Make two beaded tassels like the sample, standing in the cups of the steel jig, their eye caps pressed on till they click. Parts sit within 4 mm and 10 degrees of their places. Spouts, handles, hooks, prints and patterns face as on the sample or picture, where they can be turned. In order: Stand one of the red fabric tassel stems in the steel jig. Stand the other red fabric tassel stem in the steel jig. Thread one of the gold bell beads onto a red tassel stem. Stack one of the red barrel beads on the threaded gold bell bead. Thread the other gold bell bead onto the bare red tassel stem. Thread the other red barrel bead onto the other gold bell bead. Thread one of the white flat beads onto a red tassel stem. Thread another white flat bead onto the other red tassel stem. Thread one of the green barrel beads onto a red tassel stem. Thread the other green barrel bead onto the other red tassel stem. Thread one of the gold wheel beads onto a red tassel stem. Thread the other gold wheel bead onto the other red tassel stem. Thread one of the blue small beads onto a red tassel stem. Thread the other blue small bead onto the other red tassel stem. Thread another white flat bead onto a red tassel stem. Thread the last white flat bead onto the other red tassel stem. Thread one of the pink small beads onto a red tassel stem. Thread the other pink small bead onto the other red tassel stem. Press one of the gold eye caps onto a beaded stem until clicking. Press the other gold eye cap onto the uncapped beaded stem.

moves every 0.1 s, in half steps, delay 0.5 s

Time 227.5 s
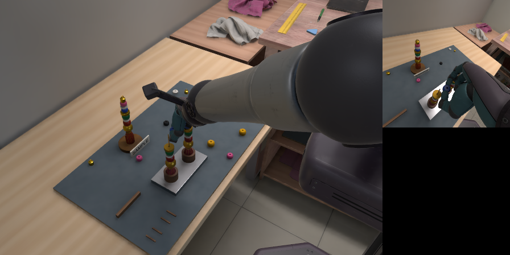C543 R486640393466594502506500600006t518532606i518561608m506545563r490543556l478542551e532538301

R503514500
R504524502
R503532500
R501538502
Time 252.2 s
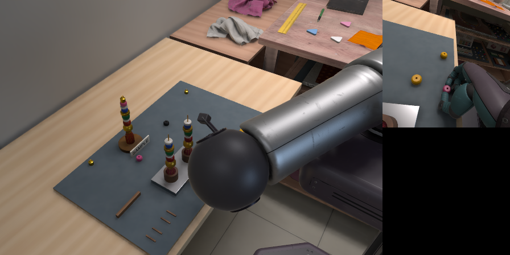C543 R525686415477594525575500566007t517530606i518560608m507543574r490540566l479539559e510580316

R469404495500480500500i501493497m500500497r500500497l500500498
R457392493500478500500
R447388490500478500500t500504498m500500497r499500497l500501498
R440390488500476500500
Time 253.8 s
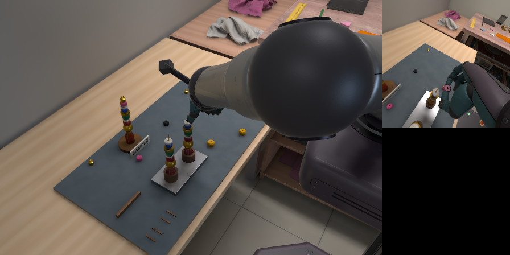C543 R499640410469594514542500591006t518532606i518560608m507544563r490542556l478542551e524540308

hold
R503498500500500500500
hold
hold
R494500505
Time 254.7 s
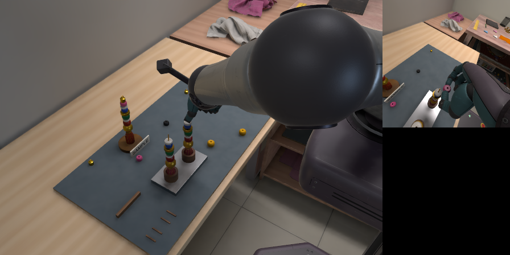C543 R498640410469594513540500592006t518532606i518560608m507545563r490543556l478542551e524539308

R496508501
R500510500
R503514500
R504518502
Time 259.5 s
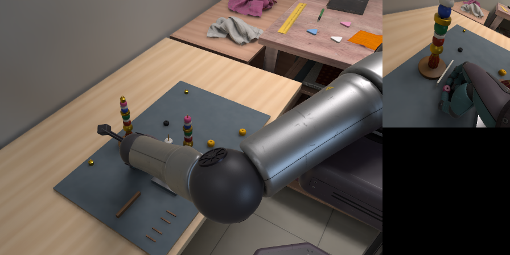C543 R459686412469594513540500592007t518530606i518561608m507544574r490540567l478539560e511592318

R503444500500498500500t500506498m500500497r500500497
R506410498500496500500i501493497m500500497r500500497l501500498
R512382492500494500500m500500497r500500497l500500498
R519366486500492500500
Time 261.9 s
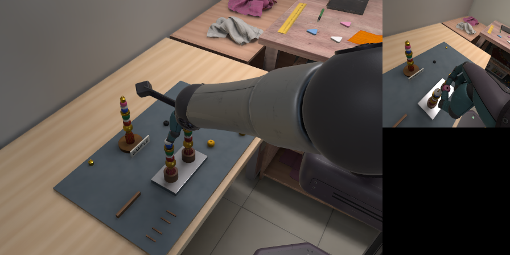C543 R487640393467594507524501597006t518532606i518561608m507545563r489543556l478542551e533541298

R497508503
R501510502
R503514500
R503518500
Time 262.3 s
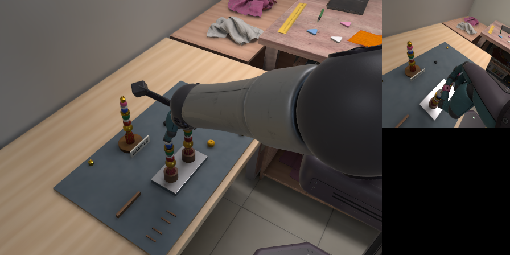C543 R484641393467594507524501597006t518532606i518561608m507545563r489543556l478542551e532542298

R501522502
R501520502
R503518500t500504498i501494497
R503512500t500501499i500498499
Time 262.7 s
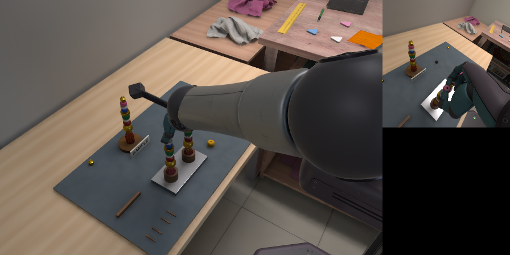C543 R483642394468594507524501597006t518532606i518561608m507545563r489543556l478542551e531543299

R503508500t500499500i500501500
Rt500496500i500503500
Rt500494500i500505499
Rt499493501i499507499m500499505r500498504l501498503
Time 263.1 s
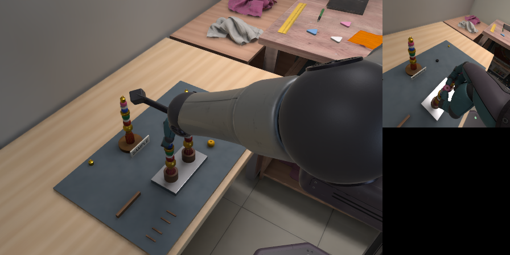C543 R483646394467594507524501597006t518532606i518561608m507545563r489543556l478542551e529546299

Rt499497500i499505500m500499506r500499503l500499503
Rm500500506r500498507l501498505
Rm499500506r500500504l500499503
R503496500500496500500m499500505r500499503l500500502
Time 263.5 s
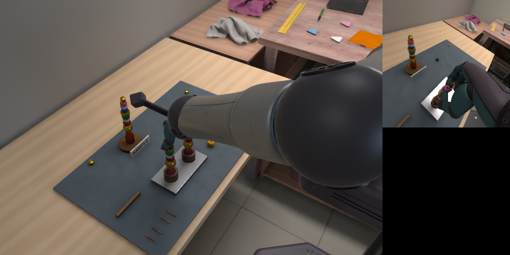C543 R483647393467594507524501597011t518529606i518564608m507545563r489543556l478542551e529546299

R504494502500490500500m500499504r500500502l501499503
R501488502500482500500r500500502
R494482505500470497500m500500501r500500502l501499503
R475478508500460497500t500502499i501498499r500499502
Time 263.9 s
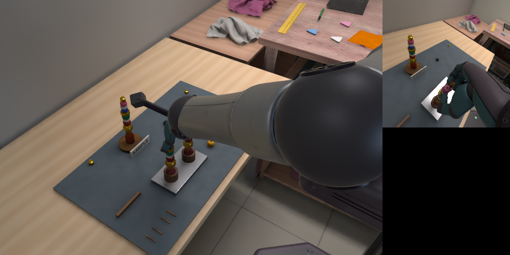C543 R483647393467594507524501597016t517525606i517569608m507544569r490541561l478540555e529546299

R456478514500454497500t500504499i501496498m500500499r500499500l500501499
R433484518500450497500t500501500i500498500m500500501r500499501l500500501
R415492523500450497500t500503500i500497500m500500499r500500499l500500499
R400504525500448497500t500498501i500501501m500500501r500500501l501500501
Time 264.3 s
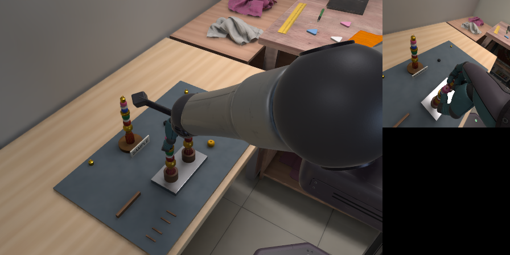C543 R483646393467594504515500599016t517526606i517569608m506543573r490541564l479539559e528540303

R387514529500450500500t500501500i500498500
R381526531500450500500t500499500i500501500
R377538532500450500500
R377552532502450499500
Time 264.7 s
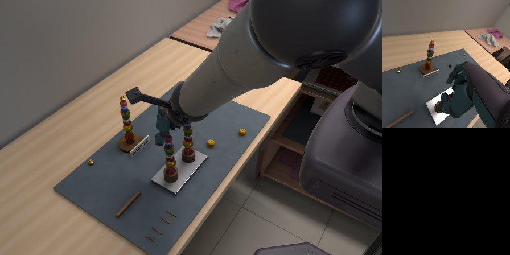C543 R474643396470595496488500599012t517528606i517566607m506543574r490540565l478539559e522527322

R380566532502450499500
R389580530502450499500
R400592528502450499500
R416602525502450499500
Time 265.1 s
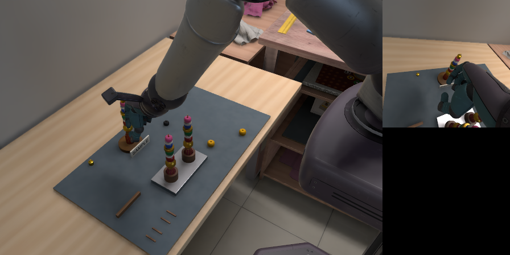C543 R454647400474596488460501591012t517528606i518566607m506543574r490540566l479539559e514525345

R435610519502450499500
R455602515502456499500
R477584510500468500500
R491556505500480500500
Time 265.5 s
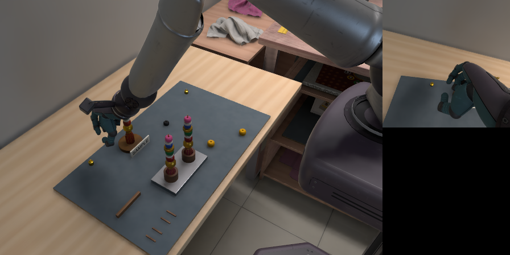C543 R437658404479596483438500578012t517528606i518566607m506543574r490540566l479539559e507533363

R500532500
hold
R503504500498498501500
hold
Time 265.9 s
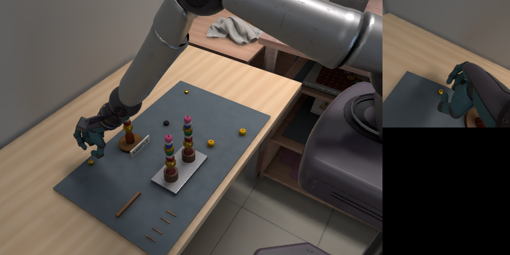C543 R425676407486597479418501557012t517528606i518566607m506543574r490540566l479539559e505554390

hold
hold
R502512499
R500522500t500501500
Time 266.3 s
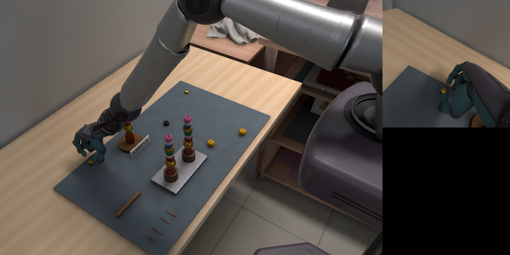C543 R425680407487597478415501553012t517528606i518566607m506543574r490540566l479539559e506558394

R498530501t500502500i500498500m500500499
R498526501m500500501
R501518502m500500499
Ri500500501m500500501
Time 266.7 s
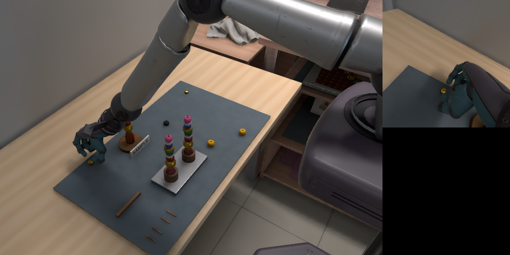C543 R425681407487597478415501553012t517528606i518566607m506543574r490540566l479539559e506558395

Rt500501500i500498500m500500499
Rt500503500i500496500m500500501
Rt500504501i500495500
Ri500495500
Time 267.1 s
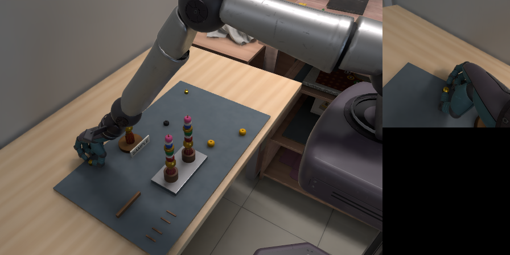C543 R425685408487597478415501553010t517529606i518565607m506543574r490540566l479539559e505563396

Rt500503500i501495500
Rt500499500i500497500
Rt500499499i500498499m500500499
Rt501502497i501497497m500500497r500500498l500500498
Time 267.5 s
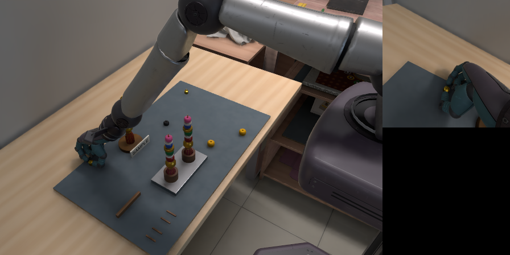C543 R425686408487597478415501553006t517532606i518562608m506543574r490540566l479539559e505563396

Rt501505497i501495497r500500497
Rm500500497l501500497
Rt500505498i501494498m500500497r500500497
Rm500500497r500500497l501501498
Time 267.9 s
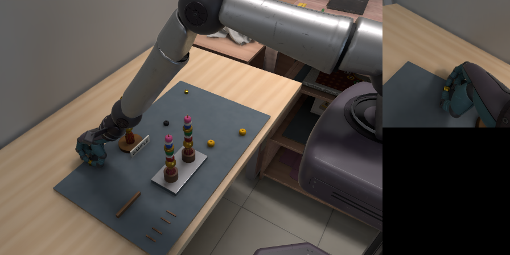C543 R425686408487597478415501553004t517532607i518559608m506543574r490540566l479539559e505563396

Rt500506498m500500497l500500498
Rm500500497r500500497l500500498
hold
Rm500500497r500501497l500501498
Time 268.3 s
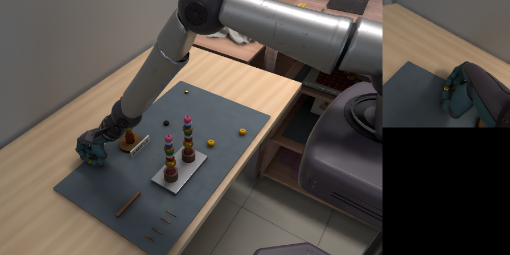C543 R425686408487597478415501553002t518534605i518558608m506543570r490540563l479539557e505563396

R503488500
R506472498500502500500
R516444494500506500500m500501498r500501498l500501498
R535412486500510500500
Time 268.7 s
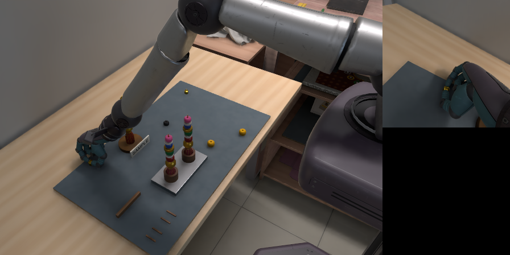C543 R425686408487597478415501553002t517534606i519558608m506543567r490540560l479539554e505563396

R558392479500512500500
R580386476500512500500t501505498m500501499r500502499l500501499
R597392477500512500500
R611400481500512500500
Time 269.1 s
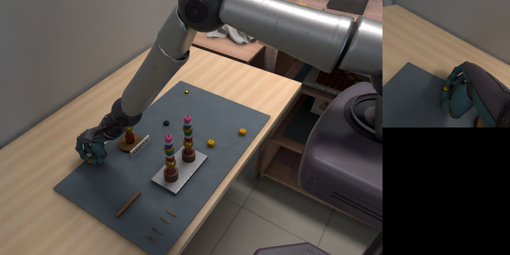C543 R425684408487597478416501554002t517534606i519558608m506543565r490541558l478541553e505562395

R620408489502512499500
R628416495502512499500
R633426504499510498500
R637432511499510498500e572416498
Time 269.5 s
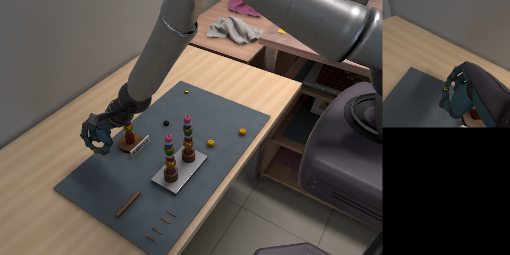C543 R436665404485597479420500560003t518534606i519558608m506545563r490543556l478542551e509538386

R637440521499510498500
R640446527500512500500
R641456534500512500500
R637466540500514500500
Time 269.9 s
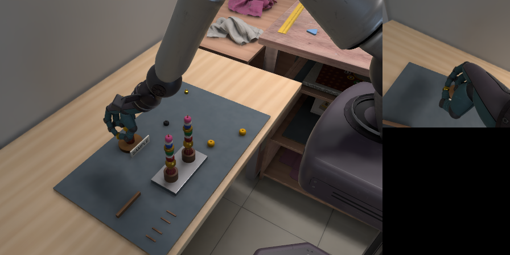C543 R453652402483597481424500564003t518534606i519558608m506545563r490543556l478542551e516524381

R622482537499514498500
R596496528499514498500
R564504516499510498500
R533504508500506500500
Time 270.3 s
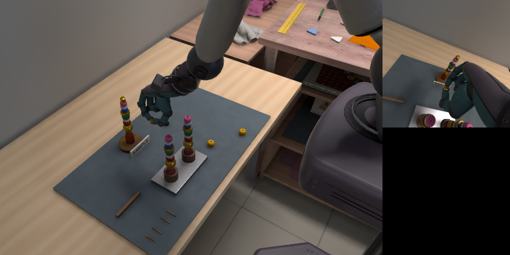C543 R479641407482597482428500570003t518534606i519558608m506545563r490543556l478542551e531508383

hold
hold
hold
R502500499
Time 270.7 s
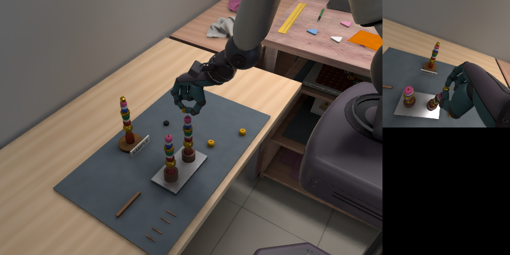C543 R495639412481597483434501575003t518534606i519558608m506545563r490543556l478542551e538505387

hold
R496500495500504500500
R492500491500506500500i501493496
R490502488500508500500
R491502489500508500500
R495504494
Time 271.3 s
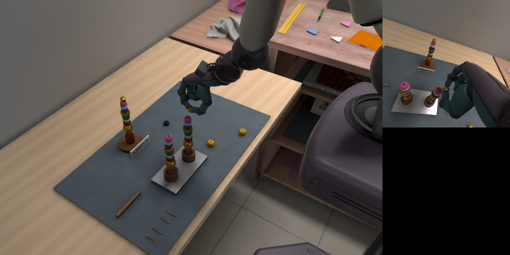C543 R497640413481597483435500576003t518534606i519558608m506545563r490543556l478542551e538505388

R500508497
R503512500
R503512500
hold
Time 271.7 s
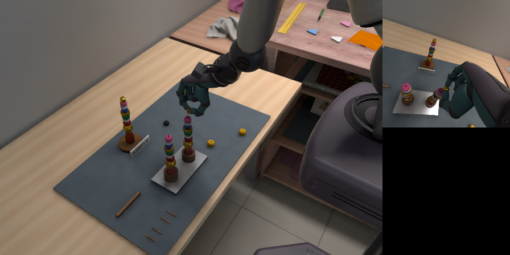C543 R495640411481597484437500578003t518534606i518558608m506545563r490543556l478542551e536505385

hold
hold
R503500500
hold
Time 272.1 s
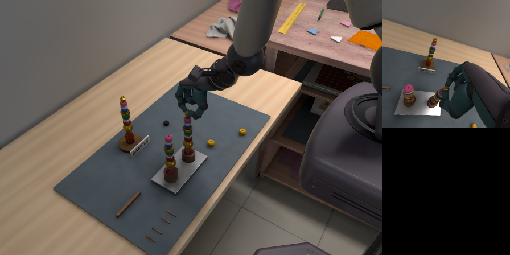C543 R495641411480597484439501579003t518534606i518558608m506545563r490543556l478542551e535506384

hold
hold
R503502500t501507497i502491495
R503506500t501508497i502491494
R502510499t501509496i502490494
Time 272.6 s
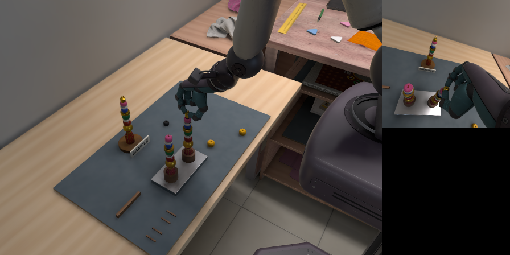C543 R495643411480597484439501579003t518534606i518558608m506545563r490543556l478542551e534507385

R502512499
hold
hold
hold
R504502499
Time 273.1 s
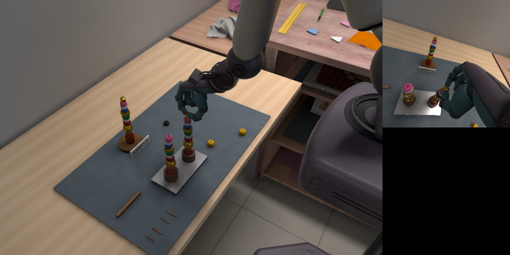C543 R495643411480597484439500579003t518534606i519558608m506545563r490543556l478542551e533508385

R504496499
R504488499
R503482500
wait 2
R503494500
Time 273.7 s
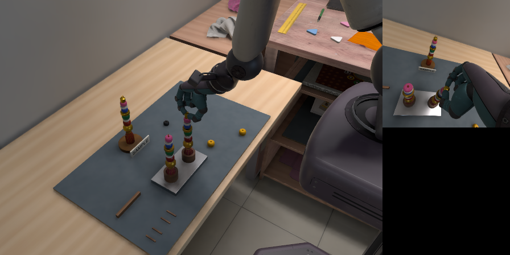C543 R495644411480597484439500579003t518534606i518558607m506545563r490543556l478542551e533508385

hold
hold
hold
hold
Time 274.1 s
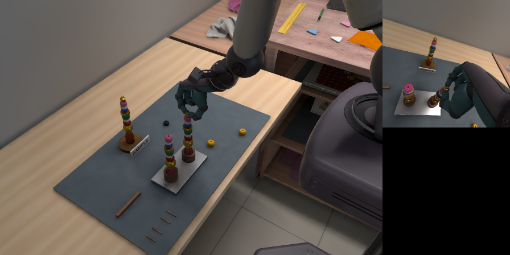C543 R495642411480597484439501579003t518534606i518558608m506545563r490543556l478542551e534506385

hold
hold
hold
R503500500
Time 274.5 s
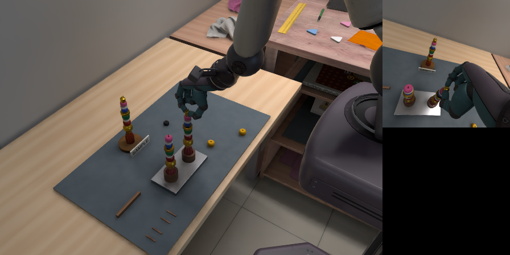C543 R495641411480597484439501579003t518534606i518558608m506545563r490543556l478542551e535506384

R503506500500504500500
R503510500500506500500t501507498i501492496
R502510499t500502499i500497499
R502508499t500499500i500501500
